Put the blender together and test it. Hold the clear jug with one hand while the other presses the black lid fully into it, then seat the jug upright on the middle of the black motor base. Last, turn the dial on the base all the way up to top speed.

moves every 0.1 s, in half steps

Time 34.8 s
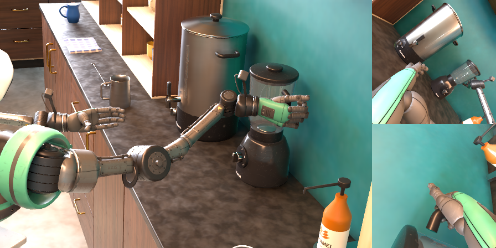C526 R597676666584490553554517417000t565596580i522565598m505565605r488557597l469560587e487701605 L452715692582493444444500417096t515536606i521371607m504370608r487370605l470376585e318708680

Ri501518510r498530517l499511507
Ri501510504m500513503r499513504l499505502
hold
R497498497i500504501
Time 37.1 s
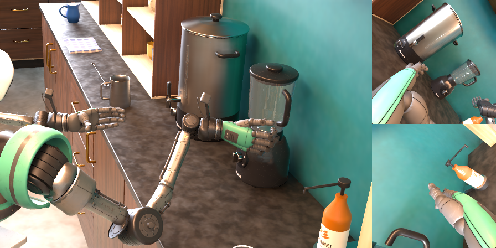C526 R570686644584490553554518418000t564596580i523580605m505584611r486578606l468568591e484731576 L452715692582493444444500417096t515536606i521371607m504370608r487370605l470376585e318708680

R502502501
hold
hold
R500500500
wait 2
Rt502498501i500501502
Rt511483512i500505510m500502503r501497499
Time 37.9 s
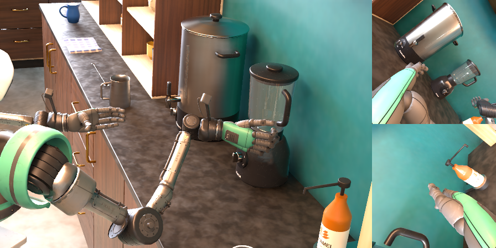C526 R571686644584490553554518418000t564595580i523581605m505584611r486578606l468568591e484731576 L452715692582493444444500417096t515536606i521371607m504370608r487370605l470376585e318708680

Rt508452531i500514518m500508508r501482492l502492497
Rt484423542i501522516m501515511r502468477l505480490
Rt446415534i501516510m501515510r503469470l509473480
Rt445435515m501514506r502480470l507478476
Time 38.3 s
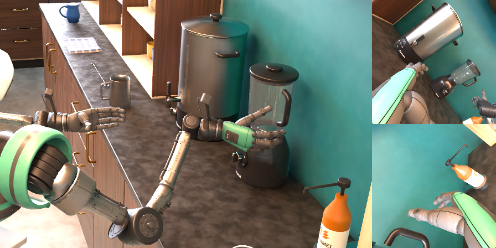C526 R571686644584490553554518418061t556525623i524603624m506599622r488549586l472550582e484731576 L452715692582493444444500417096t515536606i521371607m504370608r487370605l470376585e318708680

Rt465463501i500503500l507489479
Rt489483496l505498488
Rt493494498r500499496l502500495
Rl501500498
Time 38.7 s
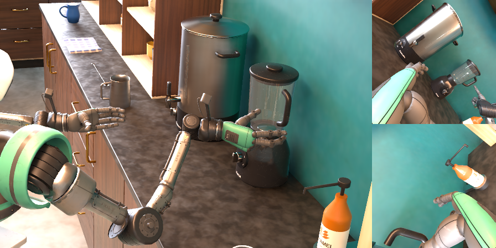C526 R571686644584490553554518418096t520488623i524606624m506606625r490541567l478539561e484731576 L452715692582493444444500417096t515536606i521371607m504370608r487370605l470376585e318708680

R494506504497502501500t495509501i500495501m500494500
R482520515496504505500t499515501i500490501m500488500
R465538525495506509500t500516501i500488501m500487500e487510517
R452554538493506512500t500512500i500488500m500487500e482514525
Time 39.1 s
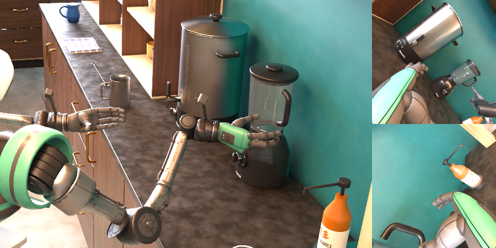C526 R567690646586494551551518416080t515501624i524596626m506596625r490540566l479539560e483732578 L452715692582493444444500417096t515536606i521371607m504370608r487370605l470376585e318708680

R443566543490508515500t500512500i500489500m500488500e475516533
R440570546489510517500t500508500i500489500m500488500e469518542
R438570547489510517500t500504500i500494500m500493500e466516545
R438572547489510517500t500512499i500497500r500500499l500500499e466514547
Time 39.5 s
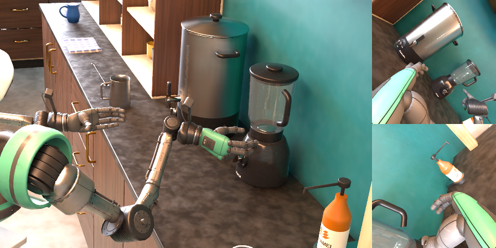C526 R556705655589508545544517412056t515512624i524583626m506582625r490540566l479539560e477736586 L452715692582493444444500417096t515536606i521371607m504370608r487370605l470376585e318708680

R440570548489510517500t500501500i500499500r501500500e455516552
R440572548489510517500t500502500i500498500m500499500e445516556
R448570549491508518500t501515497i499489499m500489498r500500499l501501499e448510555
R465566549492508516500t500499500i500499500m500499500r500500501l501500500e455498554
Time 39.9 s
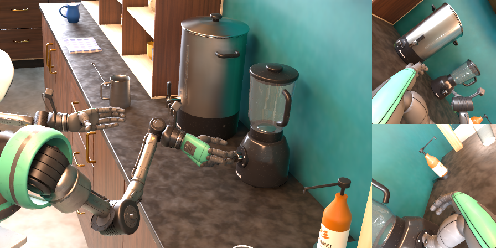C526 R544720665590521538536516408047t515518624i523580625m506579625r490540566l478539559e468738596 L452715692582493444444500417096t515536606i521371607m504370608r487370605l470376585e318708680

R486558544491506512500t500503500i500498500m500498500r499500500e469488550
R504542536495504509500t499491501m500503501r500500501l500500501e484482539
R511526523497502507500
R509512510499502504500
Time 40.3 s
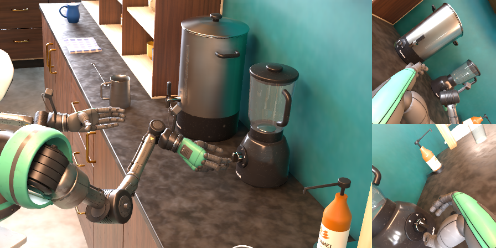C526 R543730672589529534531514406046t515517624i523578625m506578625r490540566l479539560e463735605 L452715692582493444444500417096t515536606i521371607m504370608r487370605l470376585e318708680

hold
hold
R498498499
R502500501
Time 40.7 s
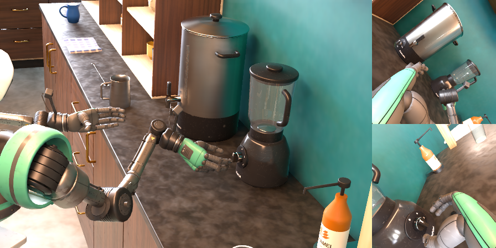C526 R544730672589530534531514406048t515515624i523578625m506578625r490540566l479539560e463735605 L452715692582493444444500417096t515536606i521371607m504370608r487370605l470376585e318708680

R517500506
R534500513
R539500515
R536502513
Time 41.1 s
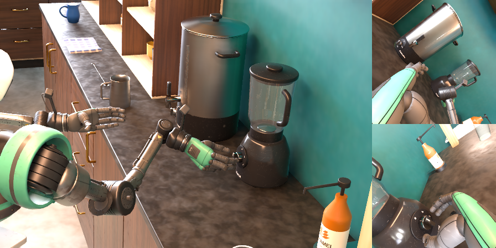C526 R550731674589530533531514406048t515515624i523578625m506578625r490540566l479539560e465731608 L452715692582493444444500417096t515536606i521371607m504370608r487370605l470376585e318708680

R531502509
R527500508
R518498504
hold
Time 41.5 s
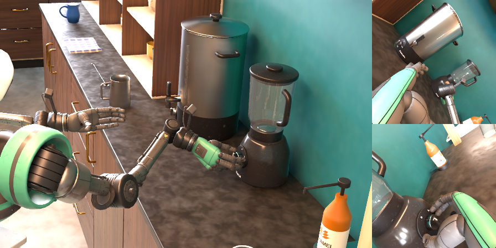C526 R555731676589530533531514406048t515515624i523578625m506578625r490540566l479539560e466727611 L452715692582493444444500417096t515536606i521371607m504370608r487370605l470376585e318708680

R500500500
Rt500502500i500498500m500498500
Rt500505500i500495500m500495500
hold
Rt500504500i500495500m500496500
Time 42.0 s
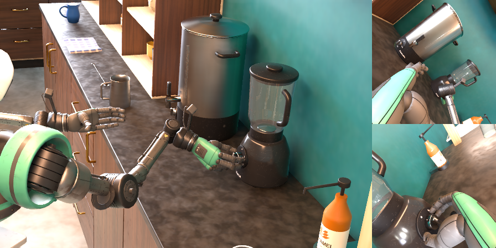C526 R555731676589530534531514406039t515520624i523574625m506574625r490540566l479539560e466727611 L452715692582493444444500417096t515536606i521371607m504370608r487370605l470376585e318708680

Rt500503500i500495500m500496500
Rt500503500i500495500m501496500
Rt500503500i500495500m501496500
Rt500503500i501500500m500501500
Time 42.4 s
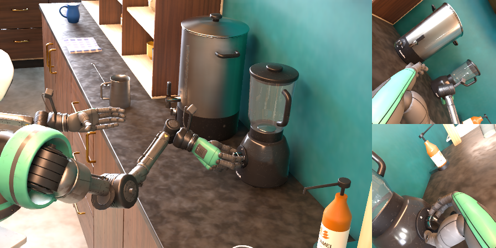C526 R555731676589530533531514406032t515523624i524569626m507570625r490540566l479539560e467727611 L452715692582493444444500417096t515536606i521371607m504370608r487370605l470376585e318708680

Rt500504500i500501499m500501500
hold
Rt500504500 L500500500
Rt500504500i500501500
hold
Rt500501500m500498500
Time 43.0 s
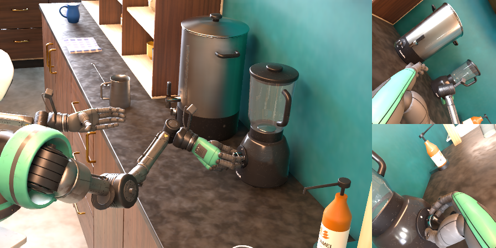C526 R554731676589530534531514406028t515528624i524571625m506571625r490540566l479539559e466727611 L452715692582493444444500417096t515536606i521371607m504370608r487370605l470376585e318708680

Rt501510497i499495499m500494498r500500498l500500498
Rt502519494i499490498m499489497r500500497
Rt501516495i499492499m499491497l501500497
Rr500500497
Ri499493499r500500497l501501497
hold
Rr500500497l500500498
Rt501516495r500500497l500500498
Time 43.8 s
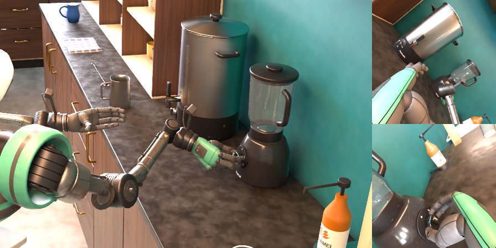C526 R554731676589530534531514406026t515529624i523570625m506570625r490540561l479540555e466727611 L452715692582493444444500417096t515536606i521371607m504370608r487370605l470376585e318708680

R501498498506500502500
R501498498519500507500r500501497l500501498
R501500496537502514500
R501500496555504518500
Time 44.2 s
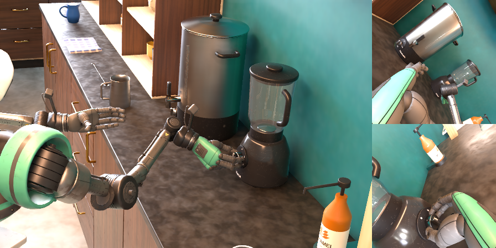C526 R555731676588529537529527408026t514529624i523570625m506570625r490541557l479541552e466728610 L452715692582493444444500417096t515536606i521371607m504370608r487370605l470376585e318708680

R502500494566504522500r499501499l500501499
R502500494570504524500
R501500496570504524500t502517495i499492498m500491497r499501499l500501499e461524507
R501500496570504524500t502519494i499491498m500490497r500502499e440520523
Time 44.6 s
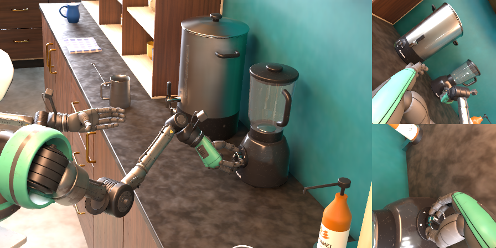C526 R555731676585523547519570431026t515529624i523570625m506570625r490542556l478542551e462732610 L452715692582493444444500417096t515536606i521371607m504370608r487370605l470376585e318708680

R500500496564504522500t503522492i499490497m500489496e439512526
R501500496551502517500t503523492i499489497m500488496e454506519
R501500496534502513500
hold
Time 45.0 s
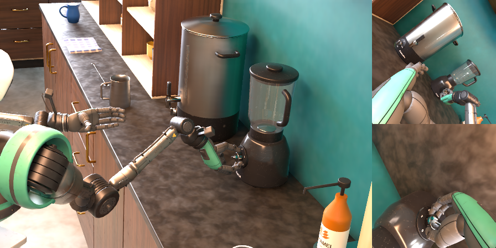C526 R555731675584515552508592461025t515530624i524569625m506570625r490543556l478542551e453734614 L452715692582493444444500417096t515536606i521371607m504370608r487370605l470376585e318708680

hold
R501500498501500498500t502519494i499491498m500490497
Rt501515496i499493499m500492498
Rt501516495
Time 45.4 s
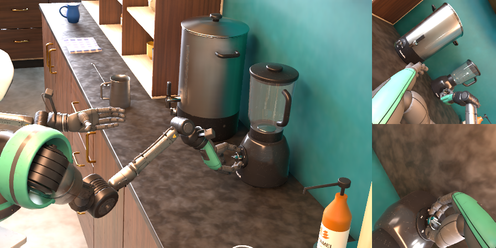C526 R555731675584514552507593463025t515529624i524569625m506570625r490543556l478542551e452734614 L452715692582493444444500417096t515536606i521371607m504370608r487370605l470376585e318708680

Rt501516495
hold
Rt502517495
Rt502520494i499491498m500490497
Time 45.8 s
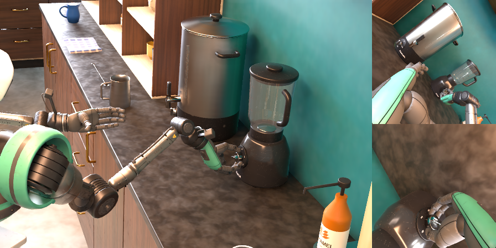C526 R555731675584515552507593463026t515529624i524569625m506570625r490543556l478542551e452734614 L452715692582493444444500417096t515536606i521371607m504370608r487370605l470376585e318708680

Rt502522492i499490497m500489496
Rt502523492i499489497
hold
hold
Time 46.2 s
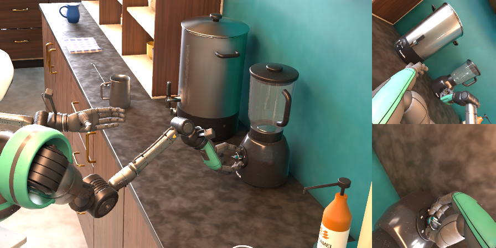C526 R555731675584515552507593463025t515529624i524569625m506570625r490543556l478542551e452734614 L452715692582493444444500417096t515536606i521371607m504370608r487370605l470376585e318708680

hold
hold
hold
hold
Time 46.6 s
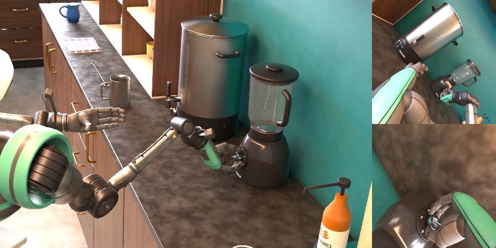C526 R555731675584515552507593463025t515529624i524569625m506570625r490543556l478542551e452734614 L452715692582493444444500417096t515536606i521371607m504370608r487370605l470376585e318708680

hold
hold
hold
hold
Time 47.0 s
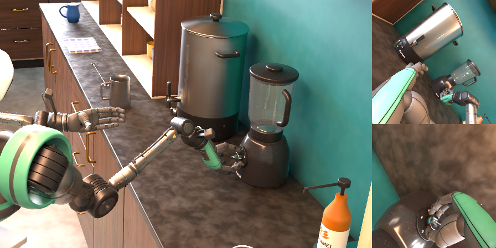C526 R555731675584515552507593463025t515529624i524569625m506570625r490543556l478542551e452734614 L452715692582493444444500417096t515536606i521371607m504370608r487370605l470376585e318708680

hold
hold
hold
hold
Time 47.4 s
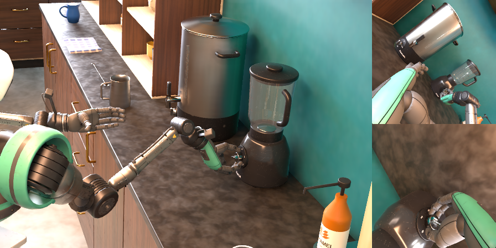C526 R555731675584515552507593463025t515529624i524569625m506570625r490543556l478542551e452734614 L452715692582493444444500417096t515536606i521371607m504370608r487370605l470376585e318708680

R501498498511500504500e488498508
R501500498526502510500
R501500498543504516500e471498515
R501502498555504518500t503516495i498493498m501492497
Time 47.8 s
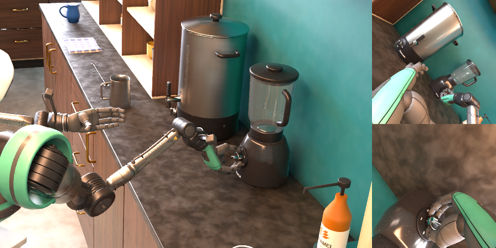C526 R555731675584511553501598478025t513529624i524569625m506570625r490543556l478542551e449734615 L452715692582493444444500417096t515536606i521371607m504370608r487370605l470376585e318708681

R501502498563504521500m501492498e465496515
R501502498564504522500m500492498
R501502498564504522500t504518494i499492498m500491497
R501504498563504521500t503516495i499493498m500492497
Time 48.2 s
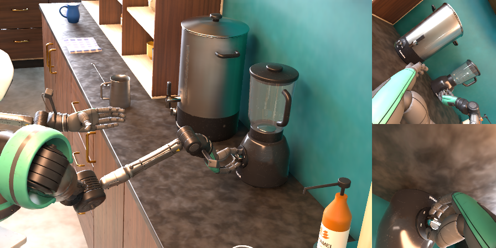C526 R555731674585500553486597522025t514529624i523569625m506570625r490543556l478542551e443733618 L452715692582493444444500417096t515536606i521371607m504370608r487370605l470376585e318708680

R500504500563504519500t504517495m500491497e478498507
R500502500561504519500t504520494i498492499m500490497
R500502500551502517500t505522492i498492498m499489496
R502500501538502512500t505523492i498491499m499488496
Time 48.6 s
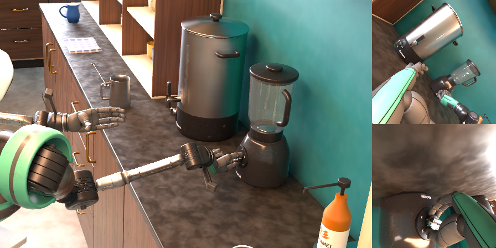C526 R555732674587491549475577558025t513530624i524568624m507571625r490543556l478542551e439733619 L452715692582493444444500417096t515536606i521371607m504370608r487370605l470376585e318708680

R501500503521500506500i498491498
R502498501508500501500
hold
hold
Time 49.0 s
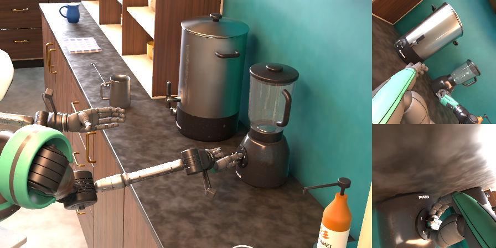C526 R555732674587489548473571565025t513530624i523568624m506571625r490543556l478542551e439733619 L452715692582493444444500417096t515536606i521371607m504370608r487370605l470376585e318708680

hold
hold
hold
Rt507523492
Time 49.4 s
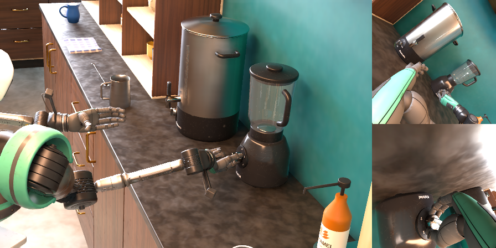C526 R555732674587489548473571565025t513530624i523568624m506571625r490543556l478542551e439733619 L452715692582493444444500417096t515536606i521371607m504370608r487370605l470376585e318708680

hold
hold
hold
hold
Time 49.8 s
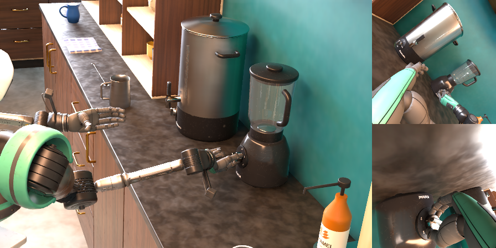C526 R555732674587489548473571565025t514530624i524569624m506571625r490543556l478542551e439733619 L452715692582493444444500417096t515536606i521371607m504370608r487370605l470376585e318708680

hold
hold
hold
hold
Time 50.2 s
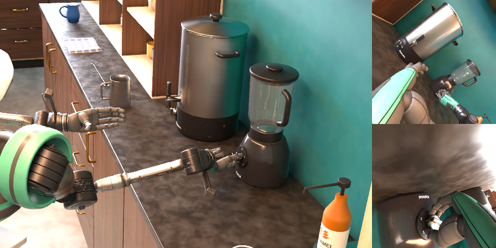C526 R555732674587489548473571565025t514530624i524569624m506571625r490543556l478542551e439733619 L452715692582493444444500417096t515536606i521371607m504370608r487370605l470376585e318708680

hold
hold
hold
hold
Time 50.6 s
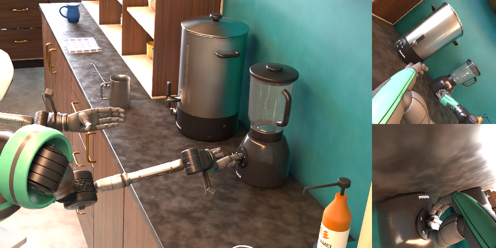C526 R555732674587489548473571565025t514530624i524569624m506571625r490543556l478542551e439733619 L452715692582493444444500417096t515536606i521371607m504370608r487370605l470376585e318708680

hold
hold
hold
Rt508523492m500487495
